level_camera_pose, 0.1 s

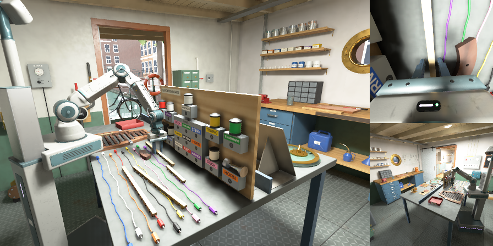R -179 467 1106, -1 100 0, -85 -1 -52, 32. Base. Camera 1348, -1 25 97, 100 2 0
R455617526499600500415499448032 B500500500

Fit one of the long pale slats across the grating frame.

R455617526499600500415499448000
